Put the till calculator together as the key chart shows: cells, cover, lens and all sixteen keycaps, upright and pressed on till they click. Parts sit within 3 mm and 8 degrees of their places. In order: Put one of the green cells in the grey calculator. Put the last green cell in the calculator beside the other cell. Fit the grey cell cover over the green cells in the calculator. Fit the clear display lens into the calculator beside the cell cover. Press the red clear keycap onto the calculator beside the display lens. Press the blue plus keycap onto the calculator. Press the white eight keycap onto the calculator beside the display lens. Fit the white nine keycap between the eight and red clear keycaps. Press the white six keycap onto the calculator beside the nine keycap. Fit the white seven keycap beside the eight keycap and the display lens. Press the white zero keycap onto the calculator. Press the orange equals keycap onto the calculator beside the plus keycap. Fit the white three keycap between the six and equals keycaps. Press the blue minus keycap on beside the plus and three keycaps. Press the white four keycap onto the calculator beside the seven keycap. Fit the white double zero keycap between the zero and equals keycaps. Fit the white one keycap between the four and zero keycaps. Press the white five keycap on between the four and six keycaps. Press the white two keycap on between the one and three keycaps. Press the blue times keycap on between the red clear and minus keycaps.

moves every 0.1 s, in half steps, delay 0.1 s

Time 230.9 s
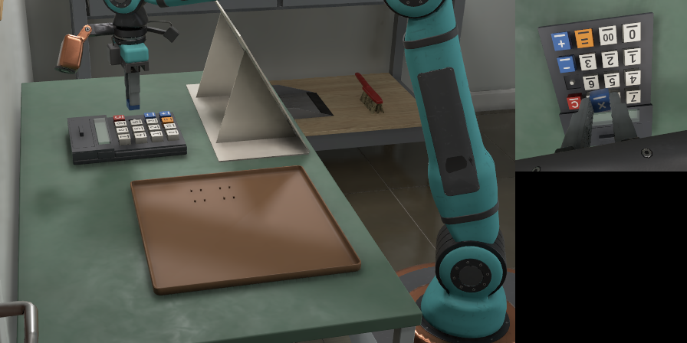C528 R439676662500600499531499405022

R499536546502510501500
R500534523
R502526509
R502514500
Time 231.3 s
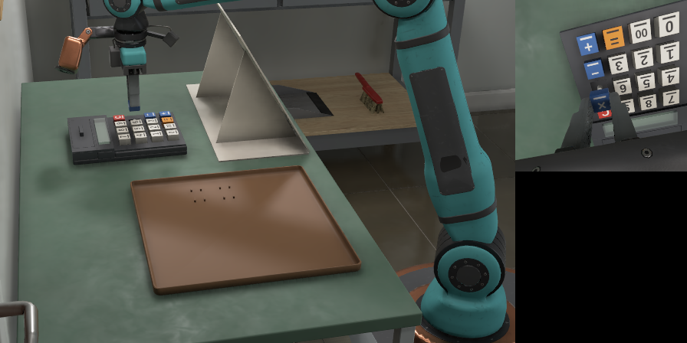C528 R438683670500600499525500403022

hold
hold
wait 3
R503496497
hold
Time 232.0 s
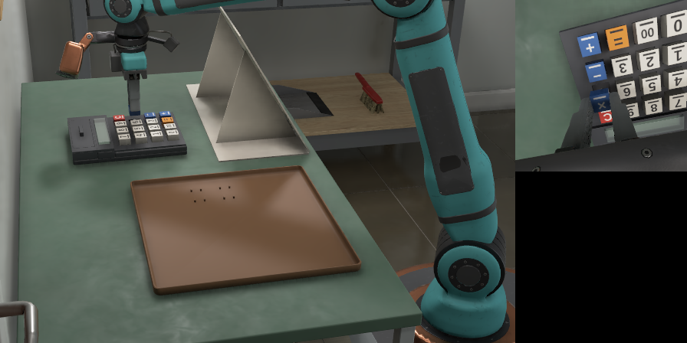C528 R438684671500600500525500403022

hold
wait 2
R501504496
R501512496
R501516498
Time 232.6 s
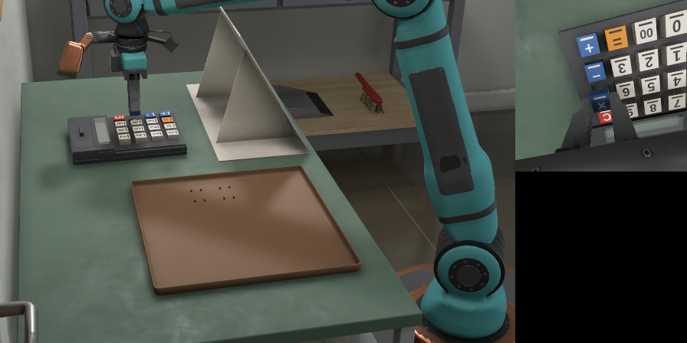C528 R438684670500600500525500403022

R502516499
R502512499
R502508499
hold
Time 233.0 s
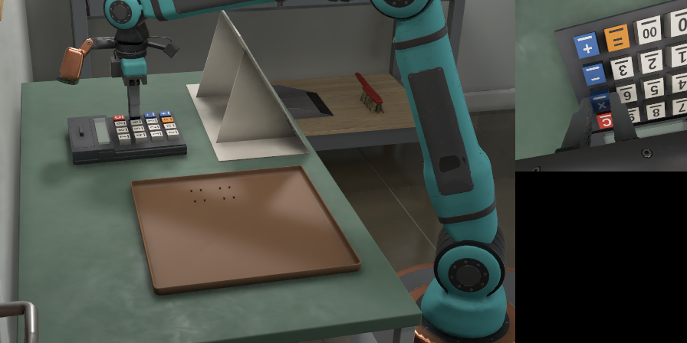C528 R438687670500600500525500403022

hold
R502498499
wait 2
R502496499500500500510
R502496499500500500509
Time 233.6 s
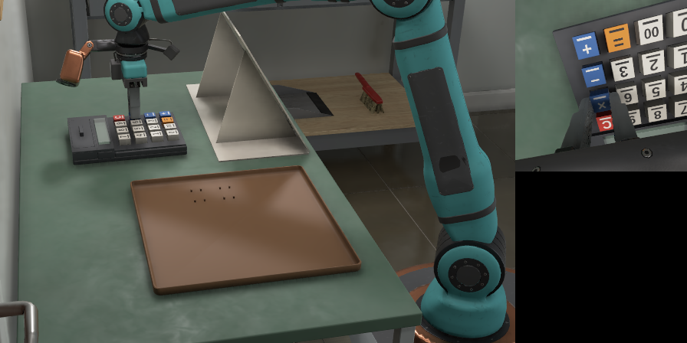C528 R438688670500600500525500403022

hold
hold
R500494498
R500490498
R501486504
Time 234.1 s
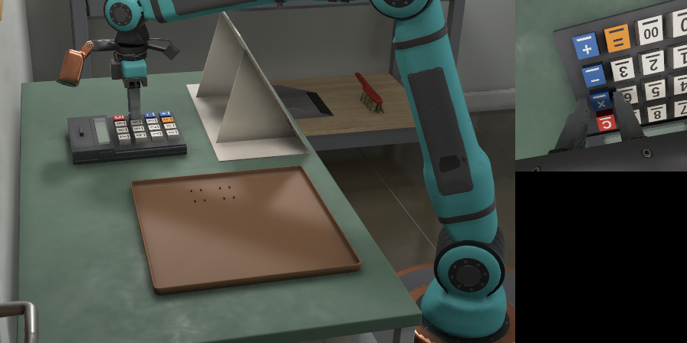C528 R438688670500600500525500403031

R498486516
R496490524
R495498528
R496506522
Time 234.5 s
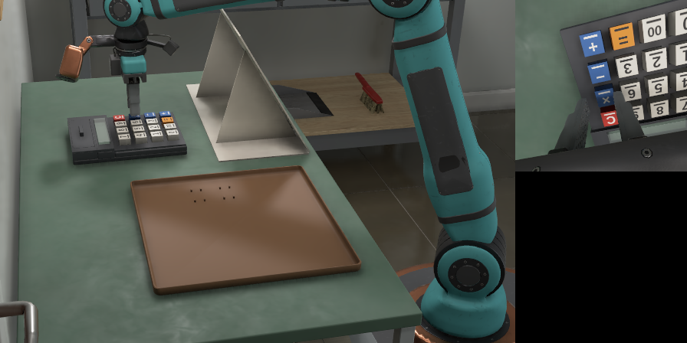C528 R437686672500600500525500403031

R499514512
R501518504
R502520499
R502516499
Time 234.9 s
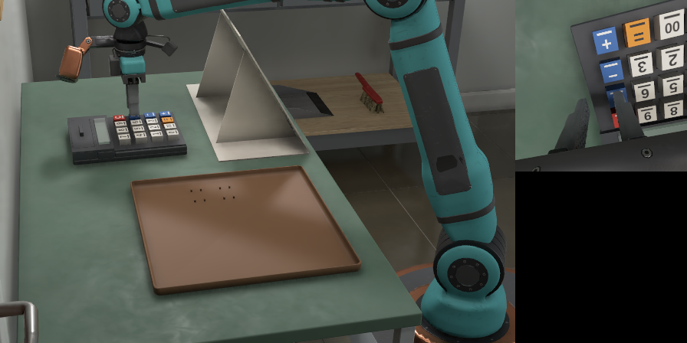C528 R436689675500600499525500403031

hold
R502508499
R502496499
R502480499
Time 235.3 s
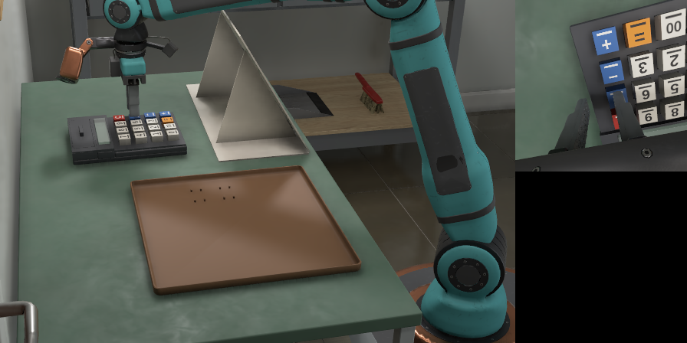C528 R436689675500600499525499403031

R502462499
R502456499502500500500
R502468499
hold
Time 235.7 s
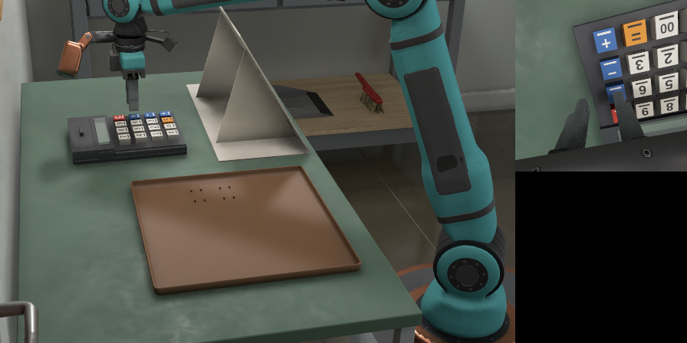C528 R437684675500600500525500403031

hold
hold
R509484496500500500540
R517472490500500500540
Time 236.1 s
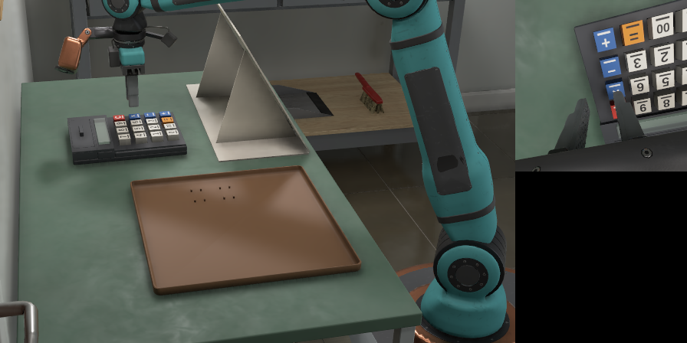C528 R437683675500600500525500403041

R529452485500500500540
R538436479500500500540
R548422475500500500530
R553416472
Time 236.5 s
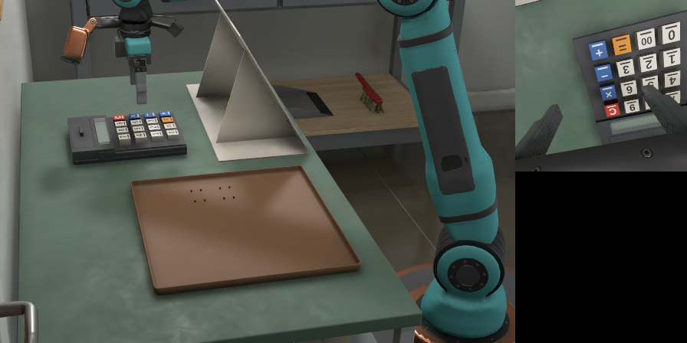C528 R441675673500600500525500403110

R550418474
R545426476
R536438480
R529450483
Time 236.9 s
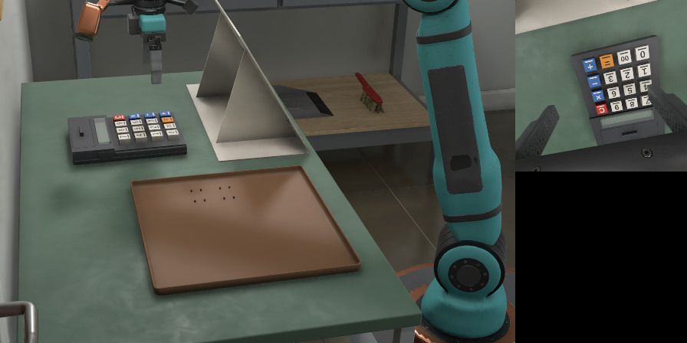C528 R449662668500600500525500403110

R522462487
R517474490
hold
hold
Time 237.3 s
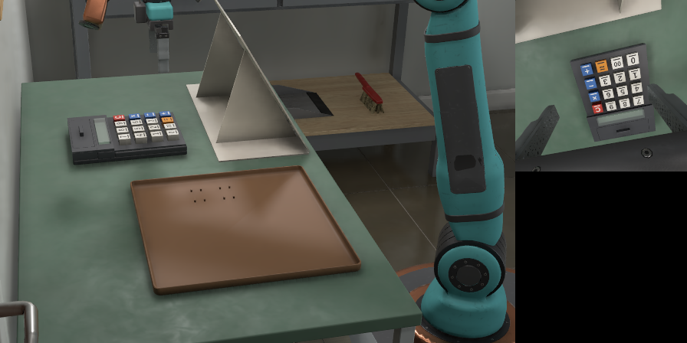C528 R453656666500600500525500403110

hold
R502496499
hold
hold
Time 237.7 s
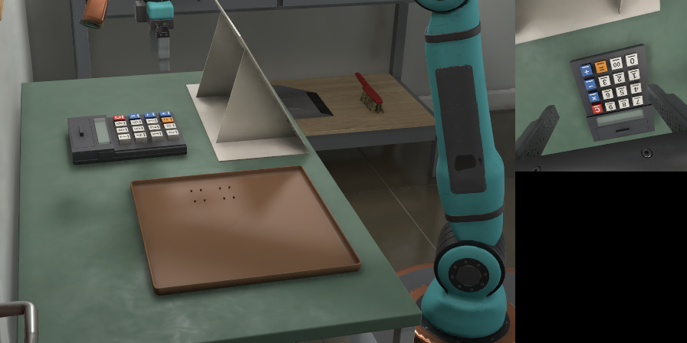C528 R453656666500600500525500403110

hold
hold
hold
hold
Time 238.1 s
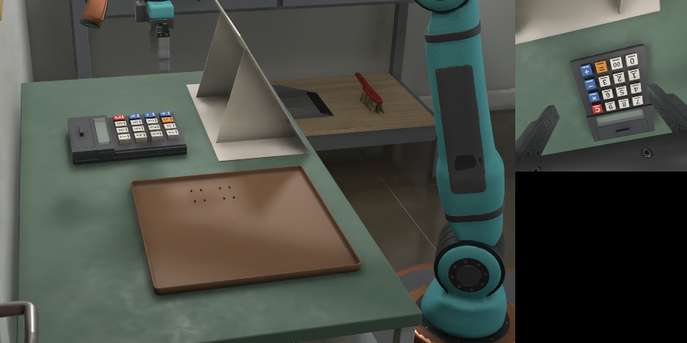C528 R453656666500600500525500403110

done
